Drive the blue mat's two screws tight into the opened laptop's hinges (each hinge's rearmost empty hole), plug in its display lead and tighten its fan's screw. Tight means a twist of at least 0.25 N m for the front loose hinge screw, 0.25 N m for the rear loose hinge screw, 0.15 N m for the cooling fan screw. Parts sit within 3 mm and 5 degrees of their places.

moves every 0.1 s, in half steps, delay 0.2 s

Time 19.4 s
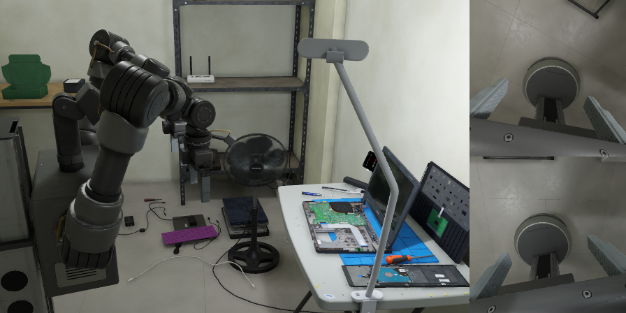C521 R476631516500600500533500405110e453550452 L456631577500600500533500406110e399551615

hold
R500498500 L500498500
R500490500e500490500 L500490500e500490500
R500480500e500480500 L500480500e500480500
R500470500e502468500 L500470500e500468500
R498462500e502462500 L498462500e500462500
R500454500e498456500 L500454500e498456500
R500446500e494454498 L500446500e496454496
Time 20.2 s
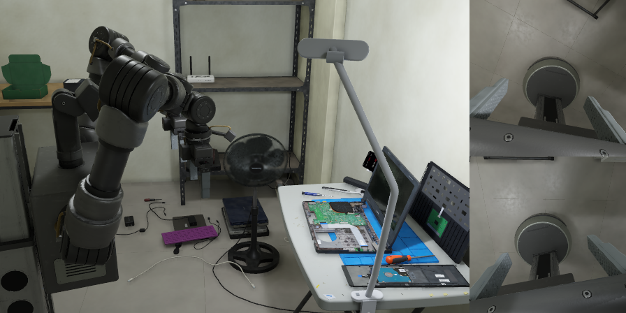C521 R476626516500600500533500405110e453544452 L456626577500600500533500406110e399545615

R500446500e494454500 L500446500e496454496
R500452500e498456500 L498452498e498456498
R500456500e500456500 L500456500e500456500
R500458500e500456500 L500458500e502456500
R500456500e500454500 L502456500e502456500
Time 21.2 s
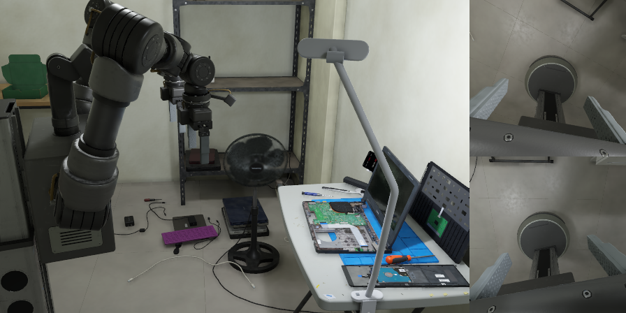C521 R476602516500600500533500405110e452521452 L456602577500600500533500406110e398522615

R500454500e500456500 L500456500e500456500
R500458500e500456500 L500458500e500456500
R500458500e500456500 L500456500e500456500
R500456500e500454500 L500454500e500456500
R500454500e500456500 L500454500e500456500
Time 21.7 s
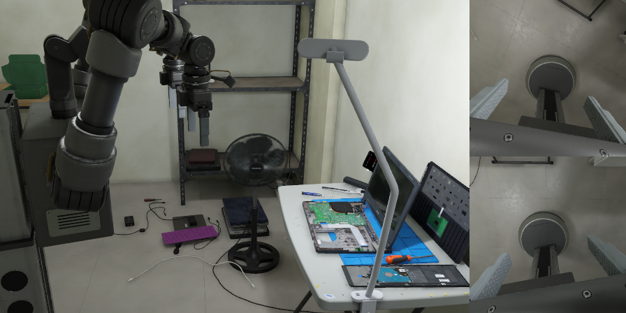C521 R476591516500600500533500405110e452510452 L456591577500600500533500406110e398511615

R498456500e500458500 L498458500e500458500
R500458500e500458500 L500460500e500458502
R500458500e500456500 L500458500e500456500
R500458498e500456500 L500456500e500456500
R500458500e502456500 L500456500e500456500
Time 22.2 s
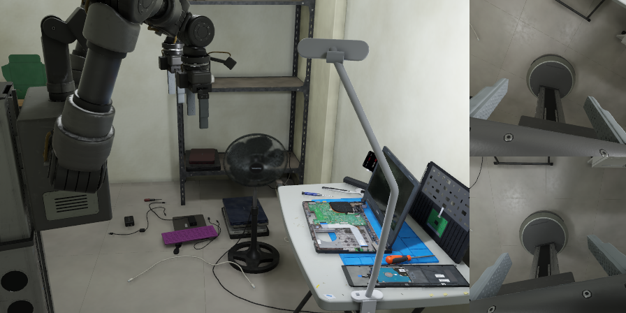C521 R476580516500600500533500405110e452499452 L456580577500600500533500406110e398500615

R500456500e502456500 L500456500e502456502
R500460500e504456500 L500462500e504456502
R500468500e506460500 L500470500e506460504
R500480500e506472500 L500480500e504472504
R500490500 L500488500
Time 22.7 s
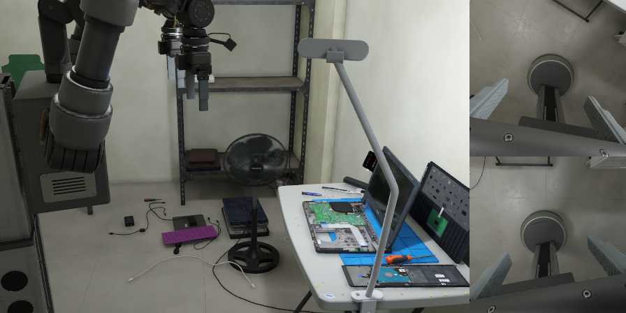C521 R476569516500600500533500405110e452488452 L456569577500600500533500406110e399489615

hold
hold
hold
hold
hold
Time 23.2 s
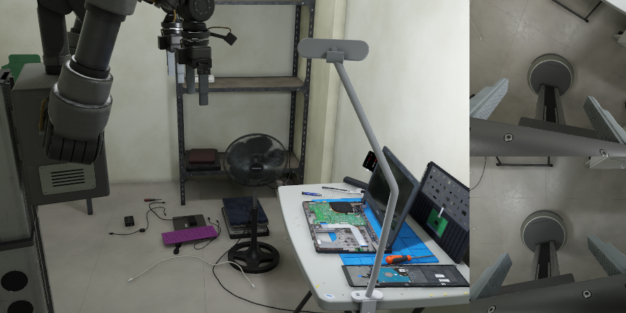C521 R477568516500600500533500405110e453487452 L456567577500600500533500406110e399487615

hold
R498500502500504502500
R498504504500508502500
R498506508502510504500
R499508510502514506500
R497510512502518506500
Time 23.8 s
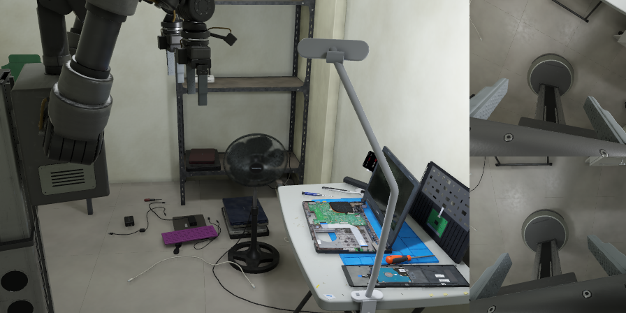C521 R476568517499600500528501404110e454487452 L456567577500600500533500406110e399487615

R497512512500520508500
R495514514500524508500
R495516518503528510500 L498500500
R493518520503532512500
R493518520501534514500
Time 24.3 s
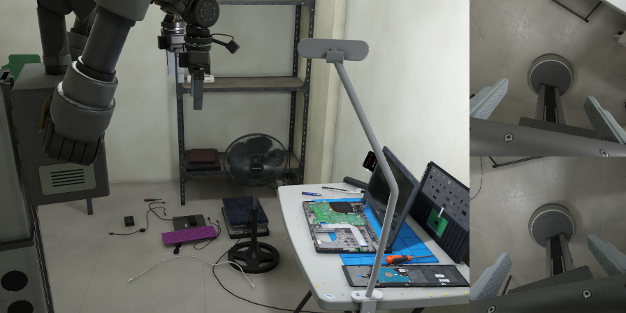C521 R475572521492600502509503400110e461490453 L456567577500600500533500406110e399487615

R493520520499538516500
R491522523499540518500
R489522525499544518500e556536505
R488522527497548520500
R488522527495550522500
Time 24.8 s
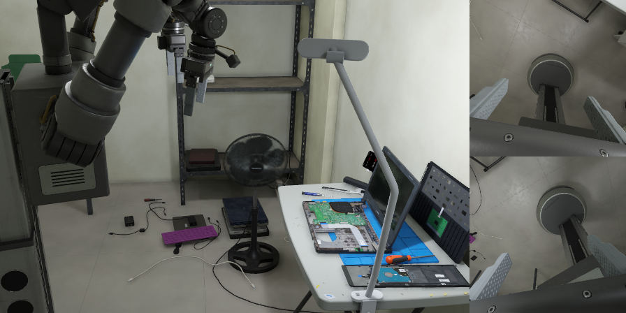C521 R473577526480598507475502403110e472496455 L456567577500600500533500406110e399487615

R488524527491552525500
R488524527490554527500
R486522527488556529500
R486522527486560531500
R486520527484562533500
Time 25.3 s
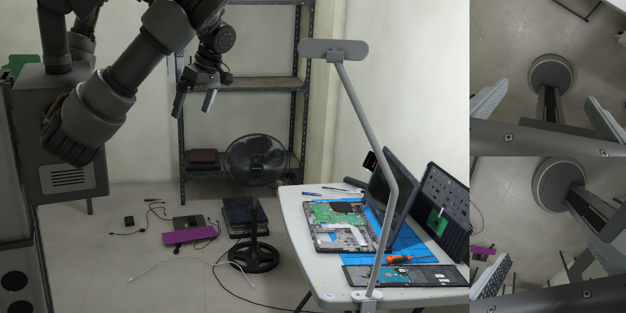C521 R470583533463592512436485425110e485508457 L456567577500600500533500406110e399487616

R488520527480564535500
R488518527476564538500e554574501
R488518527472564540500
R490518527471564542500
R491516525467564544500
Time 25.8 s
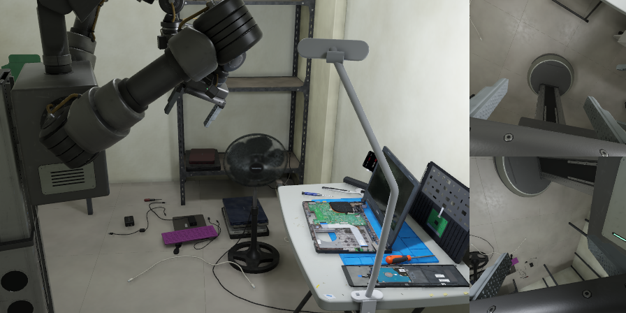C521 R466588540445581521417451474110e499525457 L456567577500600500533500406110e399487616

R491516525463564546500
R493516522459562549500
R497516522457560551500
R499514520455560553500
R503514518453558555500
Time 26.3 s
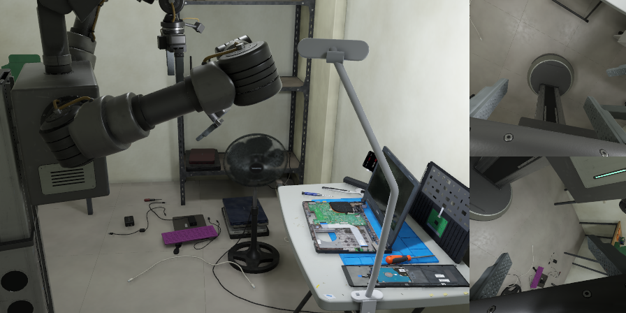C521 R465592546430564531446424536110e508545456 L456567577500600500533500406110e399487616

R505514516449556555500
R507516514447552557500
R509516513448548559500
R513518511446546561500 L500500500
R515518509444544562500
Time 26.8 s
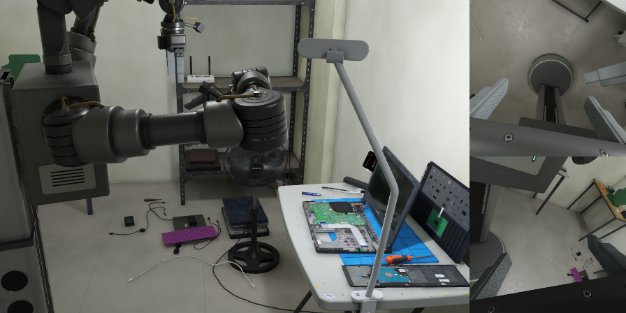C521 R466596550421544543510441580110e512567452 L456567577500600500533500406110e399487616

R514522507444542564500
R516522507444538564500
R520524503446534563500
R520524503446532563500
R520526501448530565500
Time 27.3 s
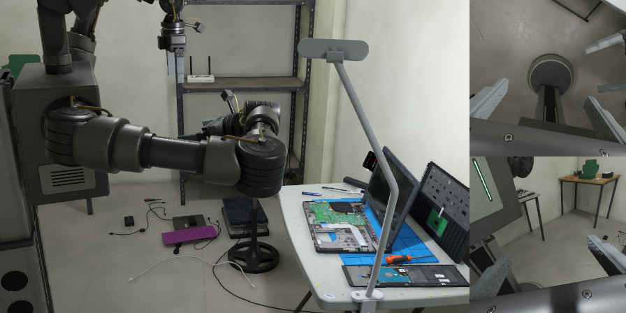C521 R470601552420524555557503582110e511587447 L456567577500600500533500406110e399487615

R520526499450526563500
R522530495450524563500
R522530495452520561500
R520530493456518561500
R520530493458516559500
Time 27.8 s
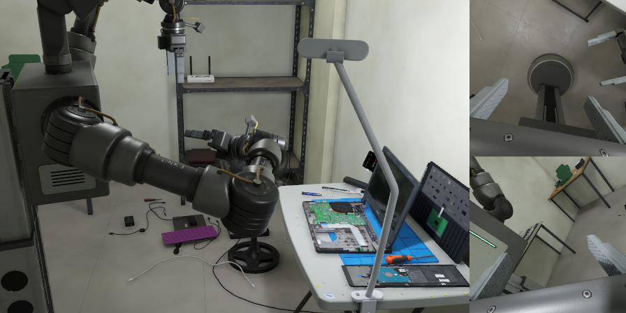C521 R476608552425508566553567552110e505605442 L456567577500600500533500406110e399487615

R519532491459516557500
R517530491463514552500
R515530489465512550500
R515528489469510548500
R515528489471510546500
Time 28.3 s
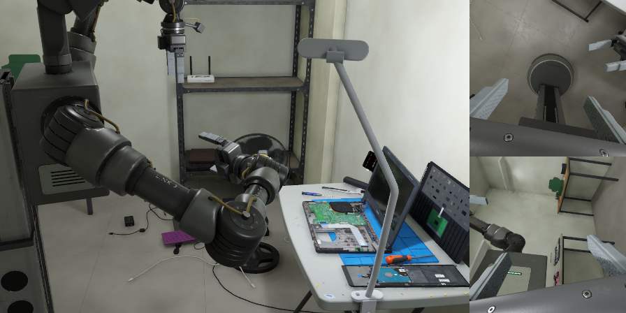C521 R480616549433498574516597518110e498617436 L456567577500600500533500406110e399487615

R511528489475508542500
R509524489476506538500
R509522491480506535500
R509520491482506531500
R508518494486504525500e487512487
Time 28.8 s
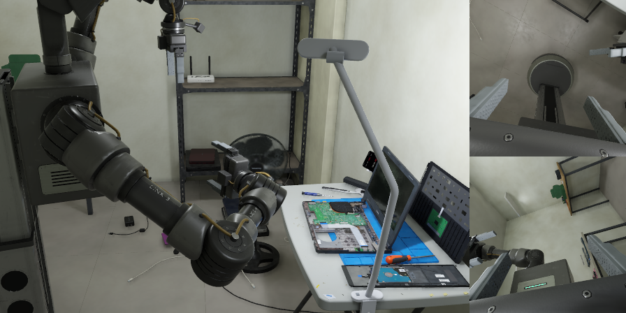C521 R484622547440492580481598495110e492624432 L456567577500600500533500406110e399487615

R506514494487504521500e491506489
R504512494491502517500
R504508496493502514500
R502506498495502508500
hold
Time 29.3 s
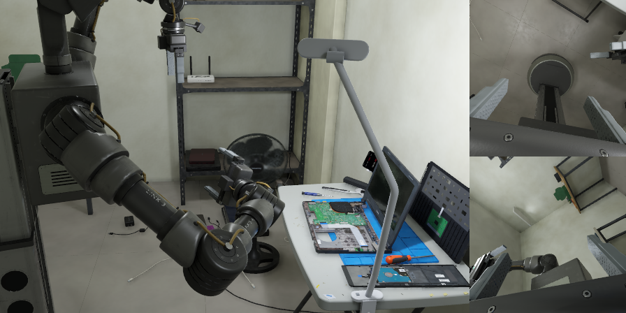C521 R485626545444490582463592486110e490627430 L456567577500600500533500406110e399487615

R500502498500500502500
hold
R500500500
hold
R500500500500500500460
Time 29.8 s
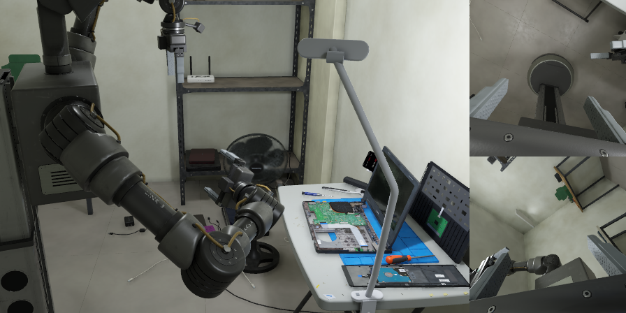C521 R485627545444489582461591486110e489627429 L456567577500600500533500406110e399487615

R500500500500500500460 L502498502498494504500
R500500500500500500460 L506496502496488508493e520508507
R500500500500500500460 L510494501495478512500
R500500502500500500460 L514494501493472516489
R500500500500500500460 L514494503491468519500
R500500500500500500460 L514494503491468521495
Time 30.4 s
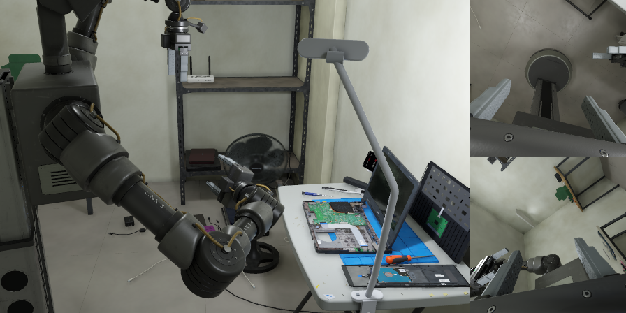C521 R485627545444489583461591486066e489627429 L458566578492600496546500411099e404489616

R500500500500500500462 L514496503493466518500
L512500503493466516495
L510504503493464514500
L508508504493464514494
L506514506495464512500
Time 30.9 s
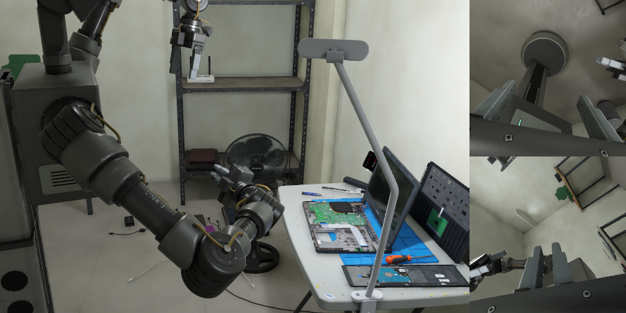C521 R485627545444489582461591486014e489627430 L461566578480597485570503428089e412493619

L506518506495464510495
L502522506494462506500
L498526508492462504495
L495530512492462504500
L493532516494462502495
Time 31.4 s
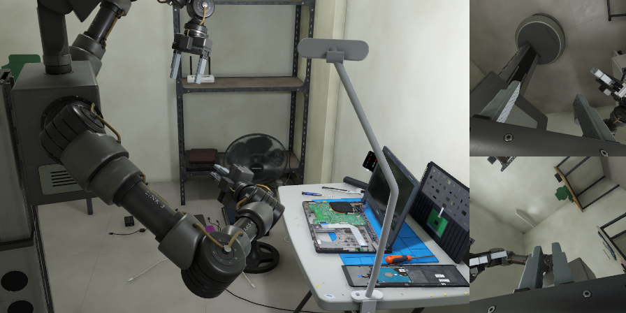C521 R485627545444489582461591486014e489627430 L462571580479594473589506454073e415502632

L491536519494460500500
L489536519494462500494
L486536525494462500500
L482536531496462500494
L480536535498460502500
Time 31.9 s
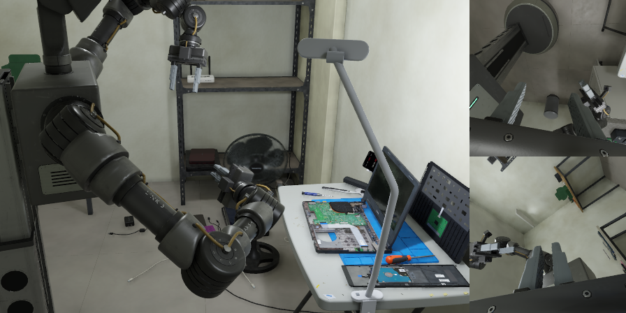C521 R485627545444489582461591486014e489627430 L460579584489592462599506486062e411513649

L480534539498462502494
L481534543500462502500
L483532547500462504494e454528537
L485532553502462506500
L487532557504460506494
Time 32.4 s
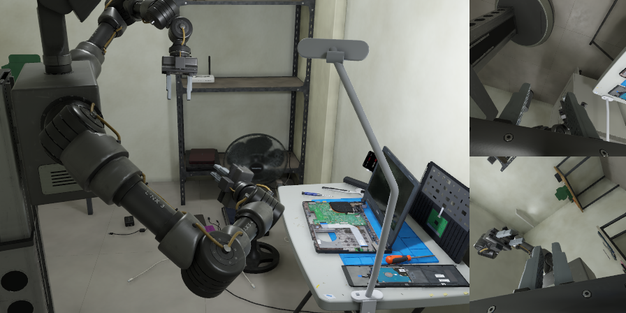C521 R485627545444489582461591486014e489627430 L455588595501591459598508520044e400523661

L491532557504462506500
L497534556504462506494
L503538556504462508500
L509540552506462506493
L519544549506462504500
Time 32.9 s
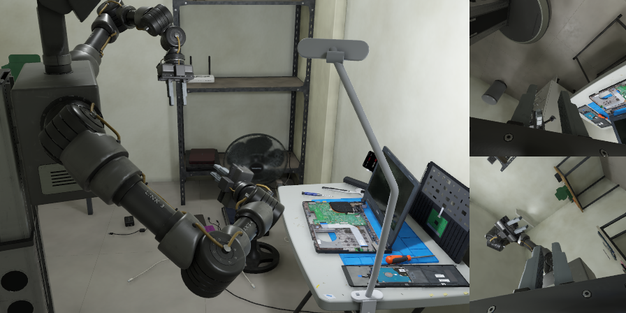C521 R485627545444489582461591486014e489627430 L454597609509593464585512552032e392530668

L523548547504462502494e498520508
L529554542502462502500
L530556538502460500495
L532560534502460498500
L532560532500462496500
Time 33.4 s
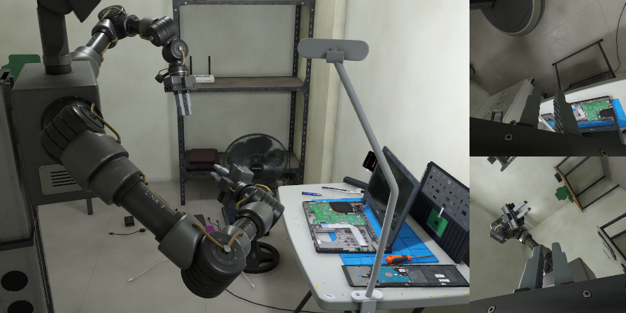C521 R485627545444489582461591486014e489628430 L460610621518594471562512578014e392536671

L528560532498462498500
L522558533498460498500
L516556533500460500500
L508550534500462500500e499538512
L496540538502462504500e495532510
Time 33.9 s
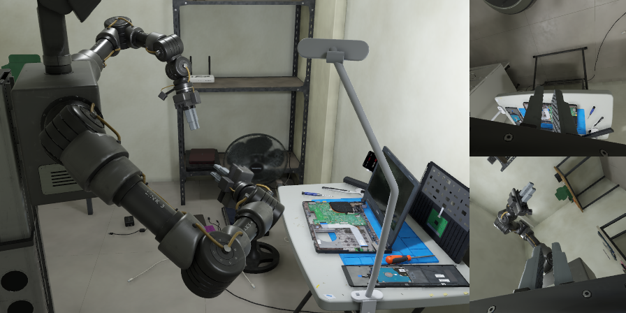C521 R485627545444489582461591486014e489628430 L466625629528594478532512594014e394546674

L487534543502462506500
L477524546505462510500
L469516548507464512500
L461506552511464513500
L455500553511466515500
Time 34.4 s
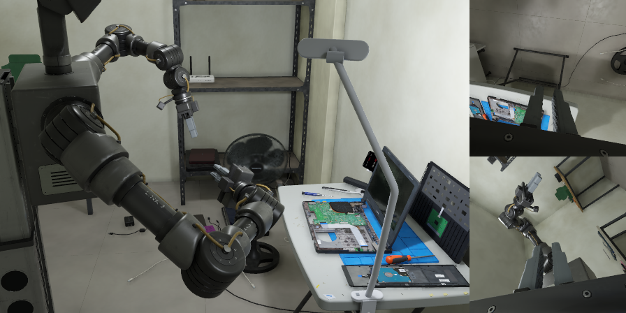C521 R485627545444489582461591486014e489628430 L462633640527596490499511599014e392551676

L449494555513466517500
L445490557515468517500e488480497
L442484560517468517500e486472495
L439482558517470517500e486474495
L449484547515476515500e490482497
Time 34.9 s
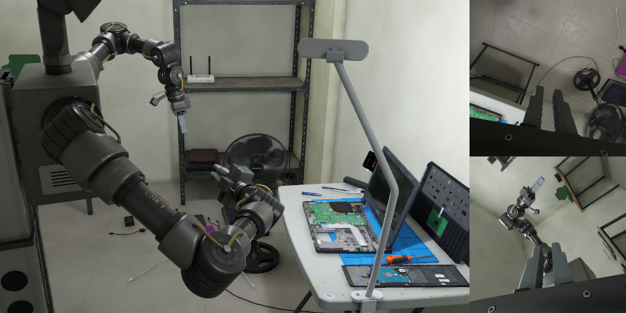C521 R485627545444489582461591486014e489627430 L449631654514599507469497595014e388548675

L462488536511482511500e494488496
L479492521506490506500
hold
hold
hold
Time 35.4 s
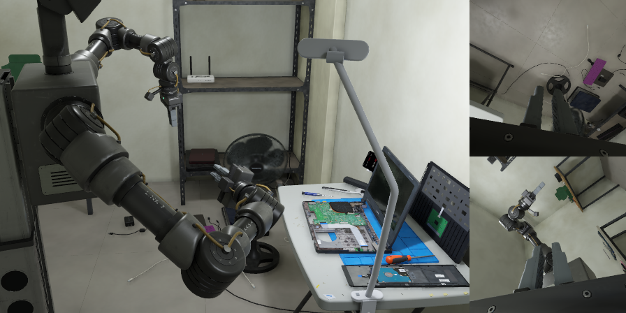C521 R485627545444489582461591486014e489628430 L441629662505599516457487589014e385545675

hold
hold
B500500505
B500500514
B500500526
L498502502500498500500 B500500537
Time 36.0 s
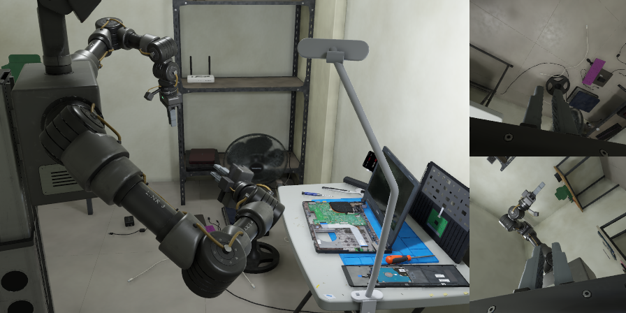C521 R485627546443489582461591485014e490628431 L439629663505598517456487589014e383545675

L496502502 B500500547
R498498502 B500500556
R498498502 B500500564
L498498500 B500500572
R498500502 B500500577
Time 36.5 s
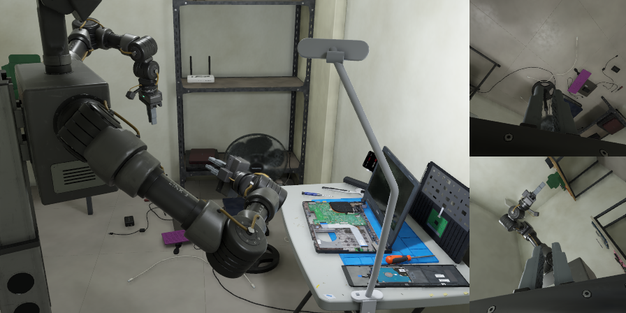C521 R478626564430489571465591479014e504628452 L413629671501598517441487579014e356545673

B500500581
R498500500 L498500500 B500500583
B500500585
B500500585
B500500581
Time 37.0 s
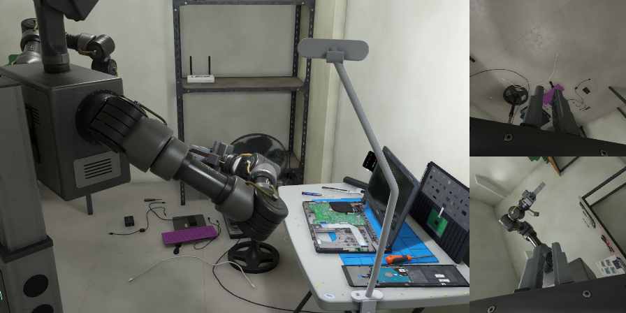C521 R461627591413489548472591469014e517628490 L368629674496598517421487559014e312545660

B500500577
B500500574
B500500567
B500500560
L502500500 B500500550
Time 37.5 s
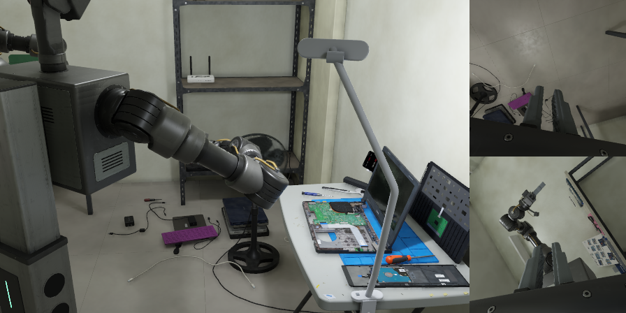C521 R438626610403489523481591463014e520628528 L326629665492599515408487536014e277545637

B500500539
R504500498 L504498500 B500500529
B500500518
hold
R502500500 L502500502 B504500497
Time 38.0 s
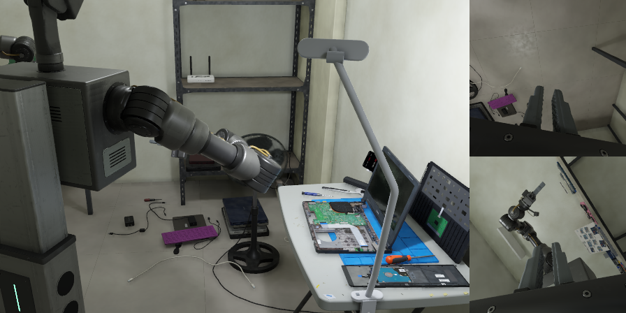C521 R426626616401489510486591461014e518628546 L308629657490598514404487523014e262545622

B511500489
B520500481
L504502504 B527499475
R504502504 L504502504 B535499467
B542499461
